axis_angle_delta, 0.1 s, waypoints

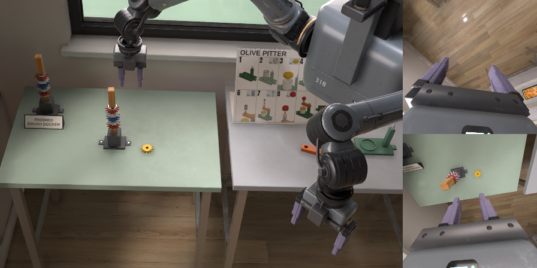R 451 -512 314, 0 0 -100, -71 71 0, 43. L 593 245 461, 0 0 -100, 0 100 0, 94. Base. Camera 1263 458 1390, -54 -44 -72, -69 72 7

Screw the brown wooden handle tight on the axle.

right position: -0.1 0.3 0.0; rotation: 0.77 -0.02 0.64 0.3
left position: 0.0 0.0 0.0
base: 0.0 0.0 0.0
